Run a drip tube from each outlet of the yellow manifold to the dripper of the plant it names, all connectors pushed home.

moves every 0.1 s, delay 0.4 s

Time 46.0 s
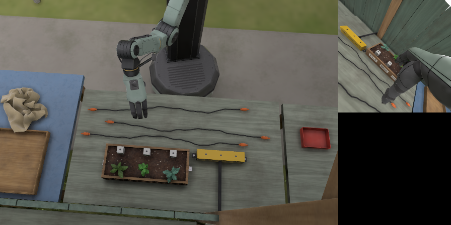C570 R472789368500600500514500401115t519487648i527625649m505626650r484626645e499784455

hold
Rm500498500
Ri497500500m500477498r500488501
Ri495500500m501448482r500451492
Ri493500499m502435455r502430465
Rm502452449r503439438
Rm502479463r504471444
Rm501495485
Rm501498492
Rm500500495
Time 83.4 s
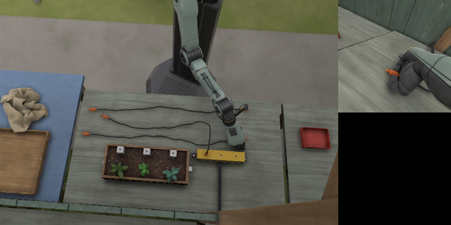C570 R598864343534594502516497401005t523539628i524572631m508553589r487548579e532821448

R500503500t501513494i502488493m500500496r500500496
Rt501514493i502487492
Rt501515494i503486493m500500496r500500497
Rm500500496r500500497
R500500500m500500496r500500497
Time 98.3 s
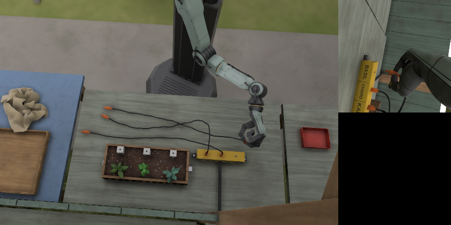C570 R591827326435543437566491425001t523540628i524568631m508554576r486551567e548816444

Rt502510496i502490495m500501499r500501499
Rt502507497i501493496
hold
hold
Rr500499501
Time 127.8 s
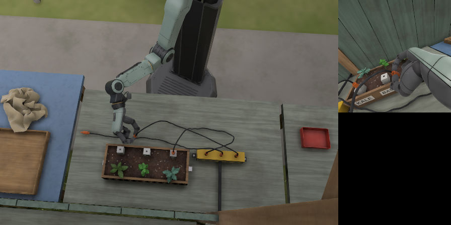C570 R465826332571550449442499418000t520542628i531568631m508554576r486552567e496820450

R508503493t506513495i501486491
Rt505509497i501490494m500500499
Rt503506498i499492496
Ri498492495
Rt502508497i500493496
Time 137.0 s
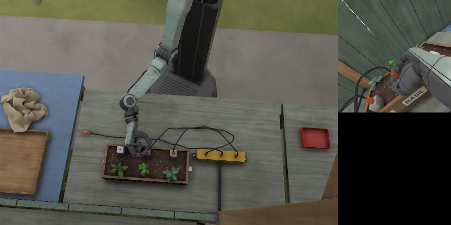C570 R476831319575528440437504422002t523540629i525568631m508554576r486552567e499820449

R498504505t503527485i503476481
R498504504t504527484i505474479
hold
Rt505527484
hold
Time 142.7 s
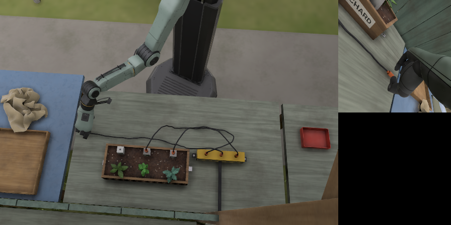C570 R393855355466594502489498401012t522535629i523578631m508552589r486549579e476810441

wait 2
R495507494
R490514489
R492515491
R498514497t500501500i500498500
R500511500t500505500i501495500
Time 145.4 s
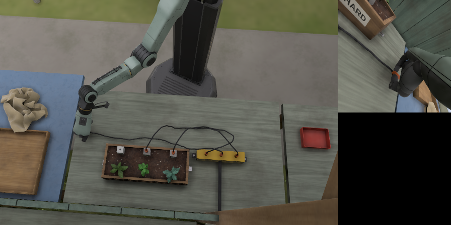C570 R393855351479598498485494401001t522540628i524569631m508553577r486550569e470805437

R526476486491506474500t502515493i503485491
R528479485491506473500t502514493
R529482485491506473500t502515493i501484490
R530483484491507474500
R531485483492507474500
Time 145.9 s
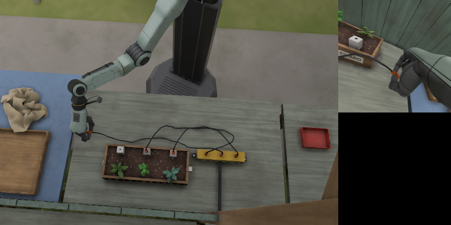C570 R405840344524596482470490405002t522541628i526569631m508554576r486551568e464800436

R532487483492506474500
R532490483491506475500t505512495i496486491
R532494483491506476500t506513495i496485491
R529497484492505478500t507514495i497484490
R525500485494504482500
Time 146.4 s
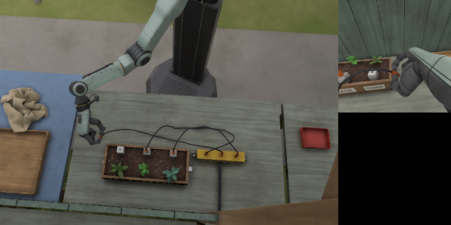C570 R424829334562569463454494411000t520542627i532567631m508554576r486551568e467803437

R521502487496504487500t505513495i501485491
R517504490497502492500t503510496i502490494m500500499r500501499
R510503494498501496500t502507497i502493495
hold
hold
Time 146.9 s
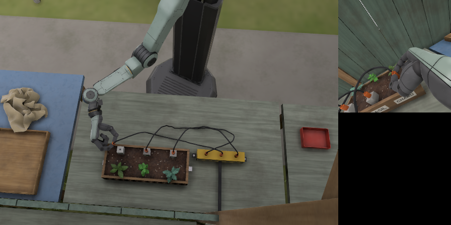C570 R440825325579535450445503416002t523540629i524568631m508554576r486551568e475808438

Rt501507497i501492496
hold
hold
hold
hold
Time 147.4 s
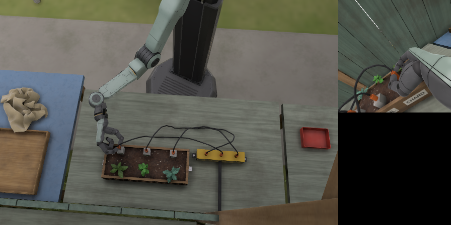C570 R444826323580529448444504417003t524540629i525569631m508554575r486552567e476809438

hold
R500502499498500501500
R500504499495500502500
R500505499495500502500
R500506500497500501500t501509496i502491495m500500501r500499501
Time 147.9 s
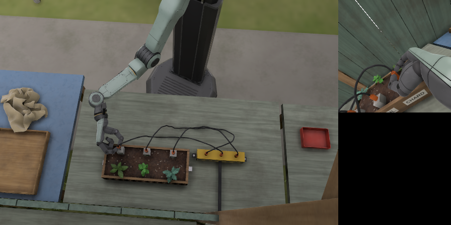C570 R444826323580529448444504417003t524540629i524569631m508554575r486552567e476809438

R500505500t500511495i502489494
R500505500t500507497i501492496
R500504500
R500504500
R500504500
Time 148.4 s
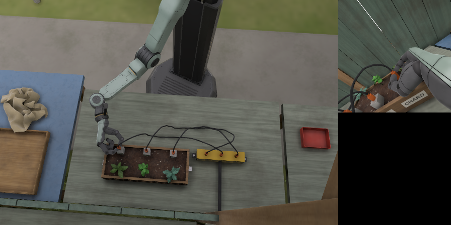C570 R444829322579528446444497417002t524540629i524569631m508554576r486552567e476809438

R500504500
hold
Rt501509497i502490495
Rt501511496i502489494
Rt501512495i503487493
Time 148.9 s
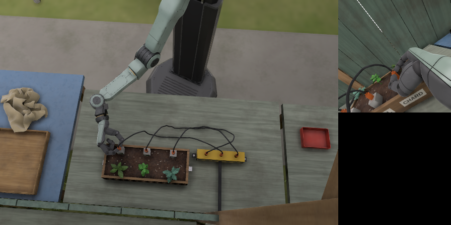C570 R444831322579528446444497417003t524540629i524569631m508554576r486551568e476808437

Rt501514494i503486492
Rt501515493i503485491
Rt501516492i502484490
hold
hold
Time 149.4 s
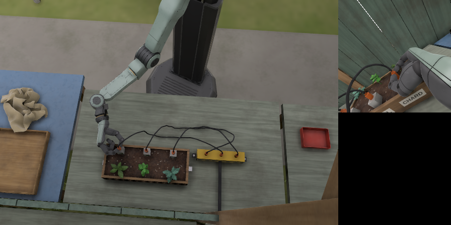C570 R444831322579528446444497417002t524540629i526568631m508554576r486551568e476808437

hold
hold
hold
R500504501
R500505502t502523488i505478485
R500505503500500500500t503527485i506475482
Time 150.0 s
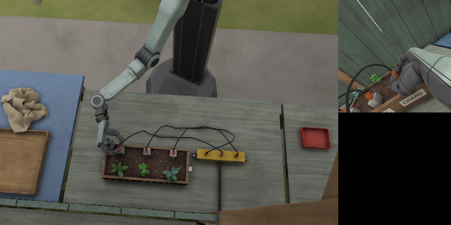C570 R444831322579528446444497417002t523540629i524568631m508554576r486551568e476808437

Rt503527484i506474481
R500503501
Ri506473480
hold
hold
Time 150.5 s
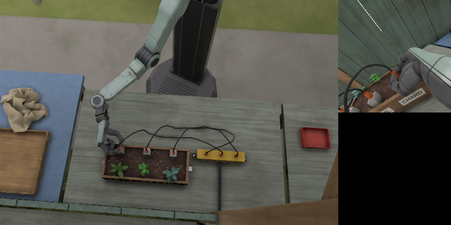C570 R444832323579528446444497417002t523541629i524569631m508554576r486551568e476808438

R500506501
R501509502
R501512503
R502515503
R502516503t502527483i505474481
R502519503
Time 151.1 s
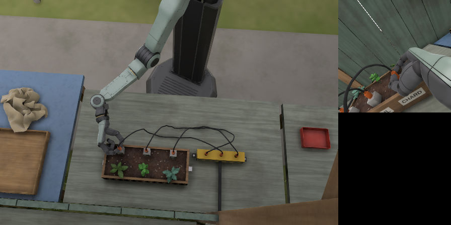C570 R444832323579527446444496417002t524541629i525569631m508554576r486551568e476808437

R502518503
R502520503
hold
hold
R503518503
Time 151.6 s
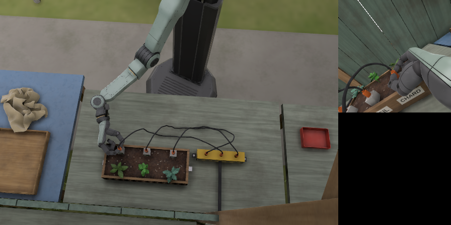C570 R444834323579527445444495417001t526542628i525570632m508554576r486551568e475808437

hold
R503516503t499520488i504478486
R501509502t499507497i501492496
R500502500t500499500i500499500
R500500500i501500500
Rt500499500i500501500
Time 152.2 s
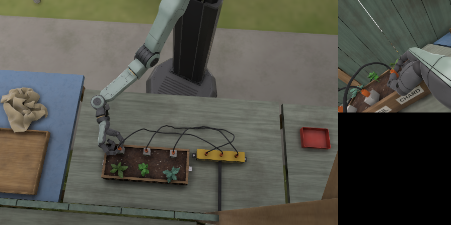C570 R444835323579528445444495417000t528543628i525570632m508554576r486551568e475808437

Rt500499500
Rt500497499i500503499
R501500499t498493501i499508499m500499504r500499503
Rt496493500i498509498m500498508r500498507
Rt495496500i498505499m500498509r500497508
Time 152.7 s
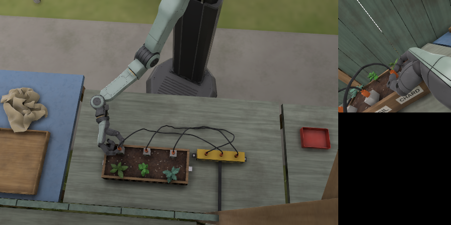C570 R443835323579528446444497417004t528540629i525571632m508554576r486551568e475808437

R499500501t496500500i499500500m500499508r500498508
R496499504t498501500m500500506
R489498508r500500503
R482495512r500500502
R476491515
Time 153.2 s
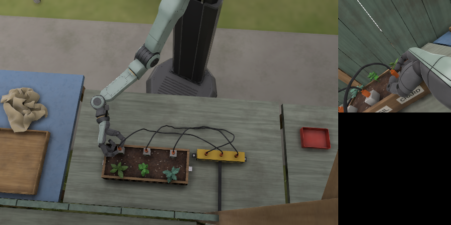C570 R444835323579528446444497417014t524533629i523580630m508552584r486549575e475808437

R473484518m500500501
R472477520
R474471518
R478466515
R483465512
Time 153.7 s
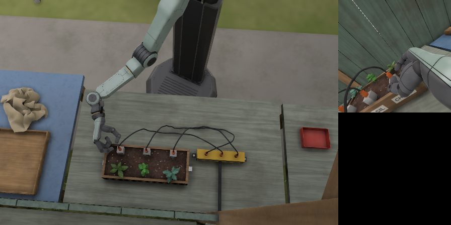C570 R435831329579528446444497417012t523534629i523578631m508552589r486548580e470806439

R489468508
R493473505
R496478503
R497486502
hold
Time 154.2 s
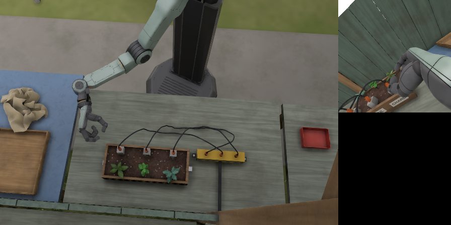C570 R423814337579528446444497417012t523534629i523578631m508552590r486548580e464804442

R500499500
hold
hold
hold
hold
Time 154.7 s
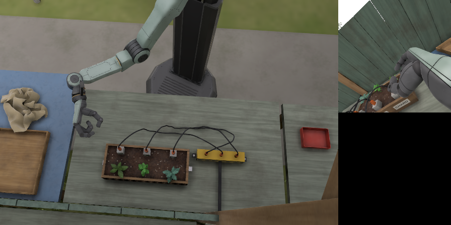C570 R421806338579528446444497417012t523534629i523578631m508552590r486548580e463803442

hold
hold
hold
hold
hold
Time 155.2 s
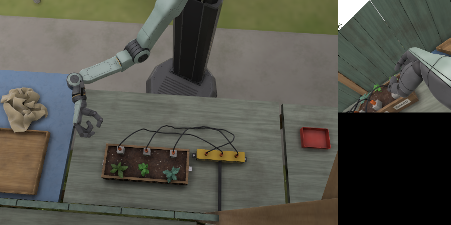C570 R421806338579528446444497417012t523534629i523578631m508552590r486548580e463803442

hold
hold
hold
hold
hold
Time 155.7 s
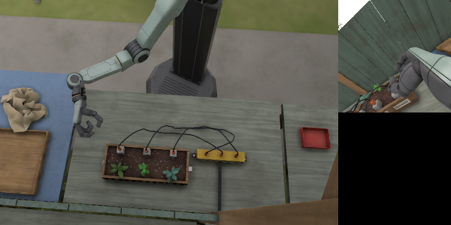C570 R421806338579528446444497417012t523534629i523578631m508552590r486548580e463803442

done
